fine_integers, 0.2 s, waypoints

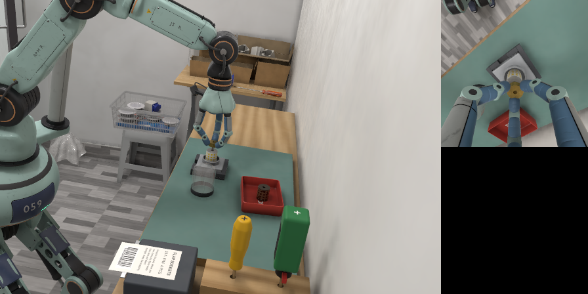R 468 239 112, 1 0 -100, 68 74 1, 20, tips 0 -16 146, 16 9 147, -16 9 147. Base. Camera 980 -694 606, -42 80 -43, 85 51 12
46839,23915,11235,11389,29146,42,1952,0,-1620,14615,1589,894,14653,-1642,923,14695,0,0,0

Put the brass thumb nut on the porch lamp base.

46727,23829,10635,11565,29074,38,527,0,-342,14006,-96,-79,13735,-2,-32,13766,-59,-17,1
